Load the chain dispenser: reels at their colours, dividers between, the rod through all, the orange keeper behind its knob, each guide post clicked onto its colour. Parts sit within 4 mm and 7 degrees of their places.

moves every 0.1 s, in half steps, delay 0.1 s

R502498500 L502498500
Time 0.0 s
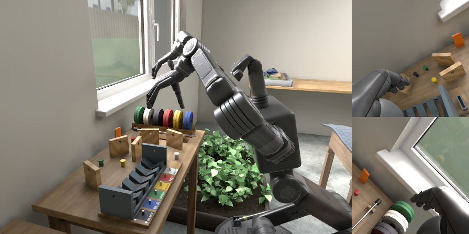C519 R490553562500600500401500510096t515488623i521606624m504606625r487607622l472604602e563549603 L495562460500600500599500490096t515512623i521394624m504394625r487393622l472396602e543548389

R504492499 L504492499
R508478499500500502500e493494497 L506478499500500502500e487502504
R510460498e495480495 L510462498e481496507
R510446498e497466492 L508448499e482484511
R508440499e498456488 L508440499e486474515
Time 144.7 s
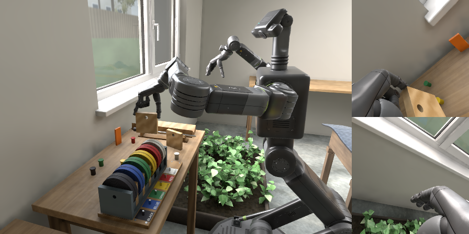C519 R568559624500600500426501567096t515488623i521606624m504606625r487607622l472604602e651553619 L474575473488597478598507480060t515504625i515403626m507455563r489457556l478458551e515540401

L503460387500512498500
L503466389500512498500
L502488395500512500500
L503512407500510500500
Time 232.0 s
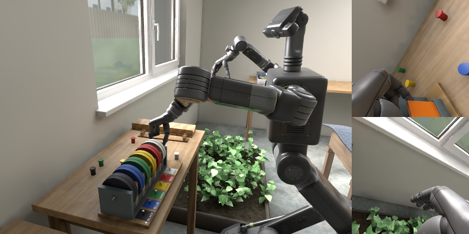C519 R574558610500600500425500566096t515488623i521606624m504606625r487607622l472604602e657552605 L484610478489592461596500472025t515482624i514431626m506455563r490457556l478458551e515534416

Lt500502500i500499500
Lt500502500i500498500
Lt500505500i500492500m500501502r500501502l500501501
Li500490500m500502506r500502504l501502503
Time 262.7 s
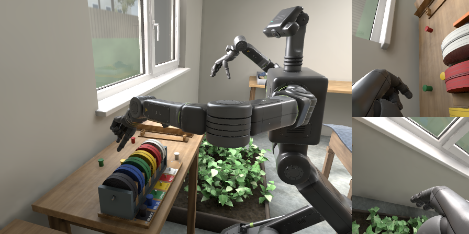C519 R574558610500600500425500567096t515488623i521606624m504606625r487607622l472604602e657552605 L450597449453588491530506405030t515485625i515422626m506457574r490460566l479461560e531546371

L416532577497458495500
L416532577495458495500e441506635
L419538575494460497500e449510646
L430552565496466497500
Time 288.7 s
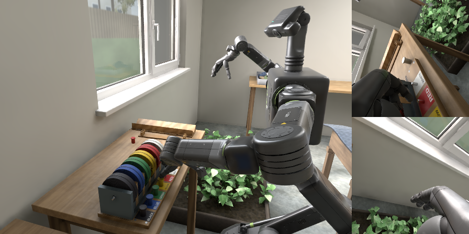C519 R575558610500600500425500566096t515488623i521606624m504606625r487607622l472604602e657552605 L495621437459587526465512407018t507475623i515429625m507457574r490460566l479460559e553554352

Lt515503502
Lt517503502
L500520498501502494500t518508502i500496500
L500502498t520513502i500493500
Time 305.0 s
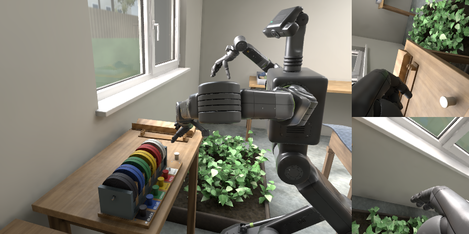C519 R574558610500600500425500567096t515488623i521606624m504606625r487607622l472604602e657552605 L506608485452583530448500415031t515485625i515421626m506457574r490460566l478461560e527537378

L503558508500502500500e483540518
L500534498e494532503
Le501516496
L498498498
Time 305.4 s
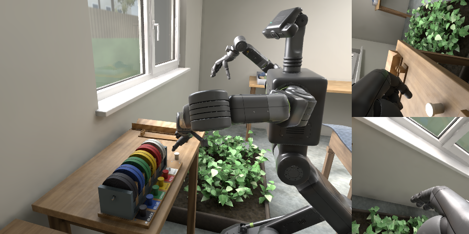C519 R574558610500600500425500567096t515488623i521606624m504606625r487607622l472604602e657552605 L507617487453583530447500415031t515485625i515421626m506457574r490460566l478461560e523544383

hold
hold
L498518500t500496500i500506500
L496536499
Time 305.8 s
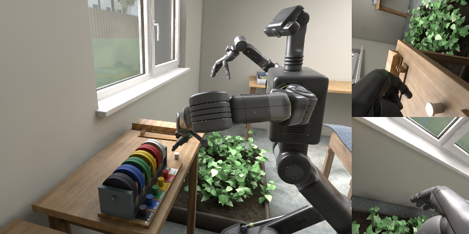C519 R574558610500600500425500567096t515488623i521606624m504606625r487607622l472604602e658552605 L507618487453583530447500415031t515485625i515422626m506457574r490460566l478461560e523544383

L498546498t500495500i500506500
L498538498t500495500i500506500
L500524498t500495500i500506500
Lt500495500i500506500
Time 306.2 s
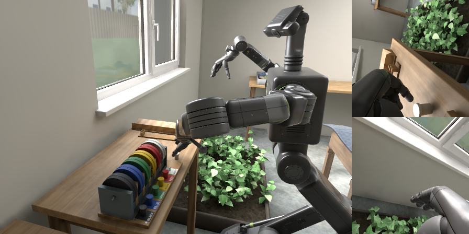C519 R574558610500600500425500567096t515488623i521606624m504606625r487607622l472604602e658552605 L507626487453583530447500415019t515478625i515431626m506457574r490460566l478461560e522549385

Lt500495500i500506500
Lt499495500i500506500
Lt499494500i500507500
Lt500494500i501507500
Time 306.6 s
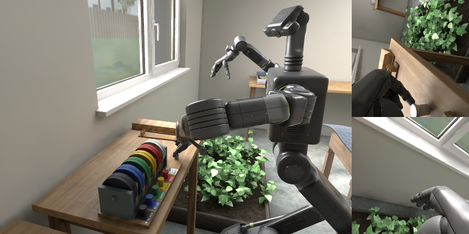C519 R574558610500600500425500567096t515488623i521606624m504606625r487607622l472604602e658552605 L507626487453583530447500415012t515473625i515437626m506457574r490460566l478461560e522549385

Lt501495498i501506498
Lt502490497i502510496m500500497r500500498l501499498
Lt502485495i503515494r500500497
Lt501484496i502514495m500500497l501500497
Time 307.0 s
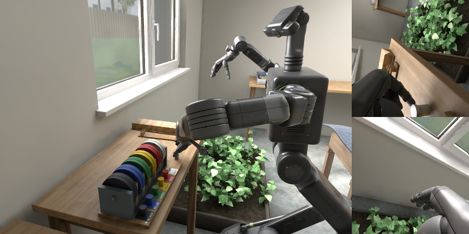C519 R574558610500600500425500567096t515488623i521606624m504606625r487607622l472604602e658552605 L507626487453583530447500415009t516472624i516439626m506456572r490460564l479460558e522549385

Li502515495m500500497r500500497l501500498
L498486498m500500497r500500497l501500498
L498464498m500500497l500500498
L497436492500498500500m500500497r500500497l500500498
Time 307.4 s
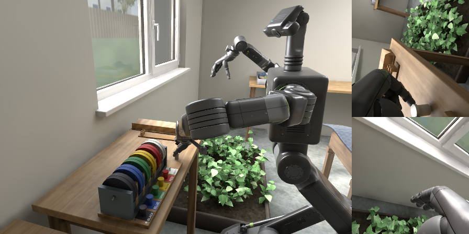C519 R574558610500600500425500567096t515488623i521606624m504606625r487607622l472604602e658552605 L506624487453583530447500415009t515472625i516439626m506456569r490460561l479460555e522548384

L497412481500496500500e520450471
L491398462500490500500m500500497r500499497l500499498e535448450
Re498504502 L488400444500486500500e547458436
L482414425500480500500m500500497r500499498l500499498
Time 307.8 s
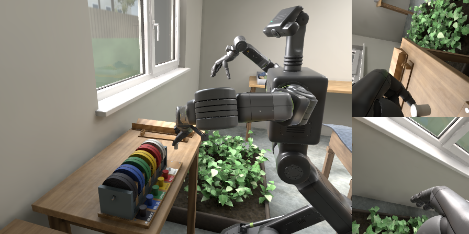C519 R574558610500600500425500567096t515488623i521606624m504606625r487607622l472604602e658552605 L505606481451583527452500413009t515472625i516439626m507456565r490459558l478460553e528539376

L480434410500478500500
L475462406500476500500
L477506406500476500500m500499499r500499499l500499499
L480552425500480500500
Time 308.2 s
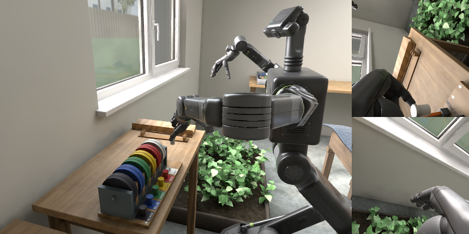C519 R574558610500600500425500567096t515488623i521606624m504606625r487607622l472604602e657552605 L501598465448583521464500407009t515472625i516439626m507456563r490459557l478459552e538539364

L488584456
L494590483498496500500
L498576498
L498548500
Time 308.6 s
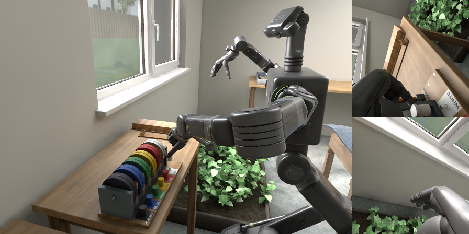C519 R574558610500600500425500567096t515488623i521606624m504606625r487607622l472604602e657552605 L499614457447583516470500405010t515472625i516439626m507455563r490458556l478458551e542546359

L500522500
hold
hold
hold
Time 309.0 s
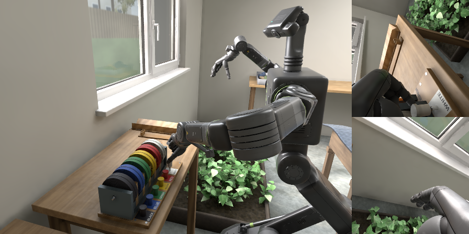C519 R574558610500600500425500567096t515488623i521606624m504606625r487607622l472604602e657552605 L499617457446583516470499405010t515472625i516439626m507455563r490458556l478458551e542547360

L498500500
L498504500502500500500
L496508501504500501500
L498510502504500501500
L498512502504500501500t502484495r499499500
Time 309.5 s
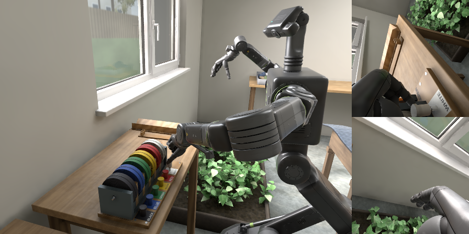C519 R574558610500600500425500567096t515488623i521606624m504606625r487607622l472604602e657552605 L499618458446582518470501405010t515472625i516439626m507455563r490458556l478458551e541548360

L498512500
L498512500
L498510500
L500512500
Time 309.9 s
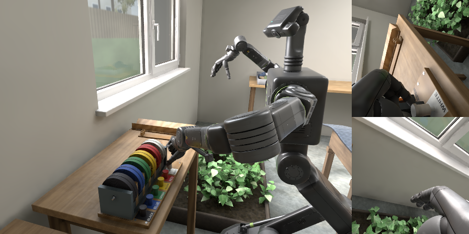C519 R574558610500600500425500567096t515488623i521606624m504606625r487607622l472604602e657552605 L499620458446582519470502405010t515471624i516439626m507455563r490457556l478458551e541549360

L500512500
L500512500
hold
hold
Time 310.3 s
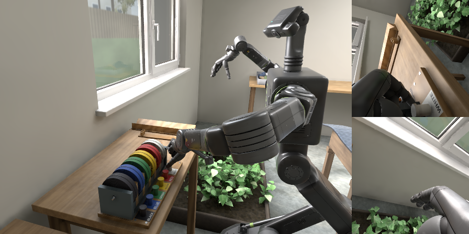C519 R574558610500600500425500567096t515488623i521606624m504606625r487607622l472604602e657552605 L499622458446582518470502405010t515471624i516439626m507455563r490457556l478458551e541550361

hold
Lt501492498i501508498
Lt499500500i500501500
Lt500501500i500499500
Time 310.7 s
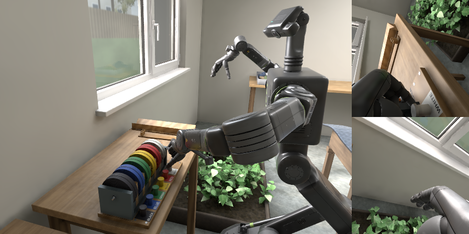C519 R574558610500600500425500567096t515488623i521606624m504606625r487607622l472604602e657552605 L499622458446582518470502405011t515472624i516438626m507455563r489457556l478458551e541550361

Lt500501500i500498500
Lt501501500i500498500
Lt501502500i500497500
Lt500506500i499493500m500501504r500501502l500501503
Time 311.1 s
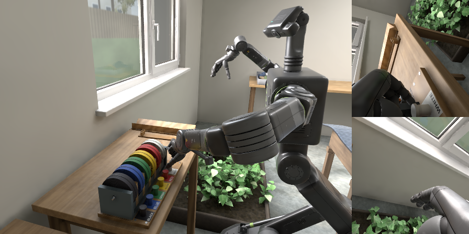C519 R574558610500600500425500567096t515488623i521606624m504606625r487607622l472604602e657552605 L499623458446582519470502405014t515474624i516436626m507455563r489457556l478458551e540550361

Lt500505500r500502506
Lt500502500m500500506r500500505l501502506
Lt500499500m500500506r500500503l501501503
Lm500500503r500500502l500500503
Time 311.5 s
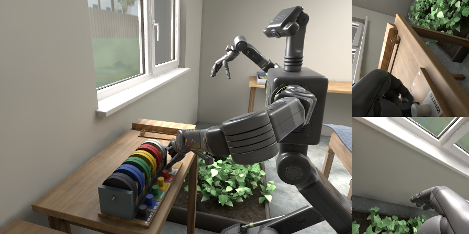C519 R574558610500600500425500567096t515488623i521606624m504606625r487607622l472604602e657552605 L499623458446582519470502405021t515478624i515429626m507456568r490458561l478460556e540550361

Lm500500502r500500502l500500502
L500490500m499500502r500500502
L500474502502500500500m499501503r500500502
L505468507504504499500m500500502l501500501
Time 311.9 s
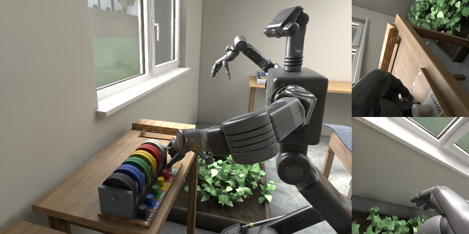C519 R574558610500600500425500567096t515488623i521606624m504606625r487607622l472604602e657552605 L499622458446582519470502405020t515477624i515429626m506456572r490459564l478460558e541550361

L510476516509508495500m500500502
L515492522511512493500r500501501
L511504522511510493500l500501501
L508512513508508497500
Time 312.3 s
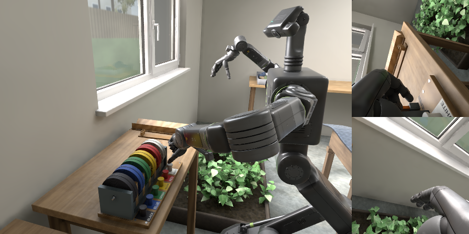C519 R574558610500600500425500567096t515488623i521606624m504606625r487607622l472604602e657552605 L501618462450582526465508407020t515477624i515429626m506457574r490459565l479460559e541548361

L508516503r500500501
L508516497
L509520495500500498500
L507524495t504500500
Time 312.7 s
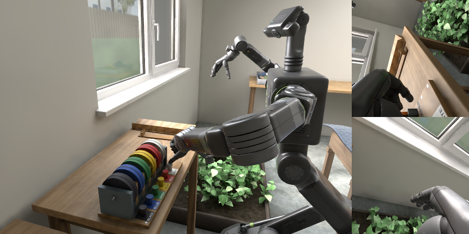C519 R574558610500600500425500567096t515488623i521606624m504606625r487607622l472604602e657552605 L503620462450581530463511408019t510477624i515429626m506457574r490459566l478461560e541551361

L507528493t507500500
L505528495t510501501
L505524497t513502502
Lt517503502
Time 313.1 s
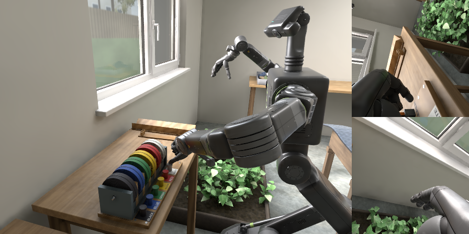C519 R574558610500600500425500567096t515488623i521606624m504606625r487607622l472604602e657552605 L504621462449581530463511408017t504475622i515429626m506457574r490459566l478461560e541551360

Lt520503503
Lt522503502
L502522498t524504502
L505528497t525504502
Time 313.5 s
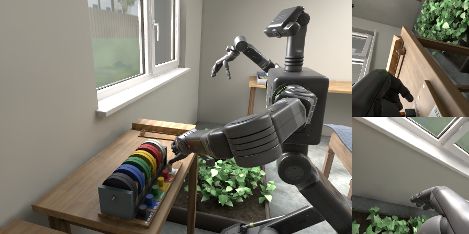C519 R574558610500600500425500567096t515488623i521606624m504606625r487607622l472604602e657552605 L503621462449581530463510408017t505475623i515429626m506457574r490459566l478461560e541551360

L509534495t527504502
Lt528504501
L506534497t529505501
L506534497t530505501
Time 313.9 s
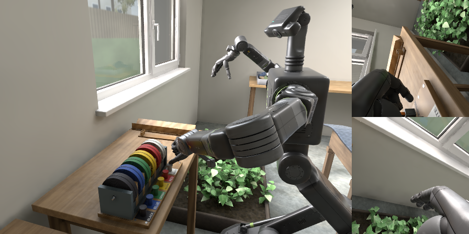C519 R575558610500600500425500567096t515488623i521606624m504606625r487607622l472604602e657552605 L504621461448580530462510408017t506475623i515429626m506457574r490459566l478461560e541551360

Lt530505501
Lt531506501
L506522497t531511501i500496500
L506500497t531518500i500491499
L507468495t530526499i500486499
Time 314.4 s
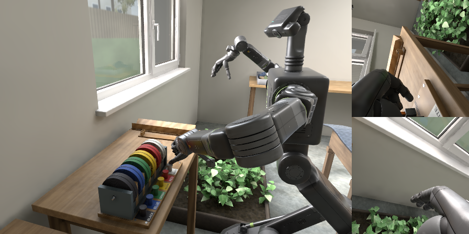C519 R574559610500600500425500567096t515488623i521606624m504606625r487607622l472604602e657552606 L503621462448580530462510408019t509475623i515427626m506457574r490459566l478461560e541551360

L508436489t527532497i500484500
L499412476t507527497i500483500
L491408452t487513500i500483499
L482426425t483506501i501486498
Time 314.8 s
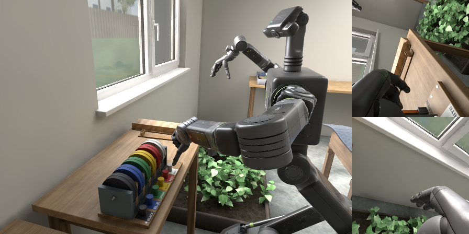C519 R574558610500600500425500566096t515488623i521606624m504606625r487607622l472604602e657552605 L504608458451582529463511408064t534510622i515405626m506457574r490459566l478461560e546550356

L475450402t486501501
L471468391t491500500i500497499
L468476384
L467480386
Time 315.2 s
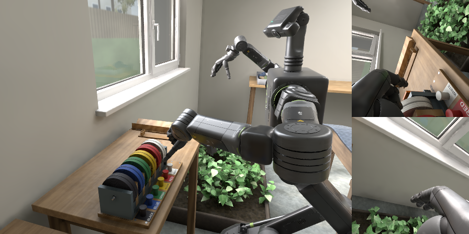C519 R574558610500600500425500567096t515488623i521606624m504606625r487607622l472604602e657552605 L499599440451582530463512408072t516513623i515394624m506457574r490459566l478461560e560551348

L468480384
L469480387
L469478387e532510490
L469478387e521510493
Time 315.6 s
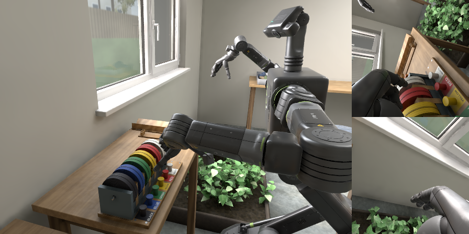C519 R574558610500600500425500567096t515488623i521606624m504606625r487607622l472604602e657552605 L494595418451582530463512408072t515513623i515394624m506457574r490459566l478461560e570552344

Re504496501 L469478387e513508496
L467478386e504500501
L469478387e494496501
L469480389e485494506
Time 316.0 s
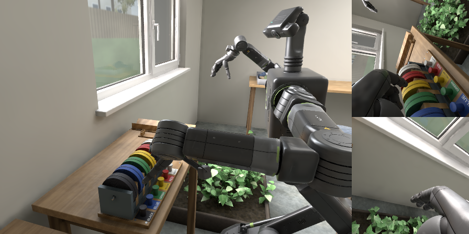C519 R574558609500600500425500566096t515488623i521606624m504606625r487607622l472604602e657552605 L488590395451582530463512408072t515513623i515394624m506457574r490459566l478461560e574554343

L471480393e479494507
L472482409
L478486428
L486490456
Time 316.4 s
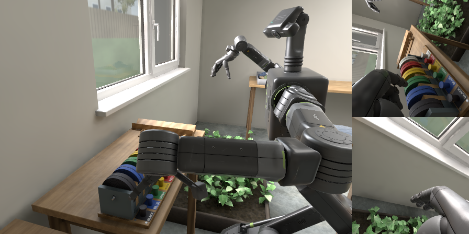C519 R574558609500600500425500567096t515488623i521606624m504606625r487607622l472604602e658552605 L483586375451582531463512408072t515513623i515394624m506457574r490459566l478461560e570552344

L493496481
hold
hold
hold
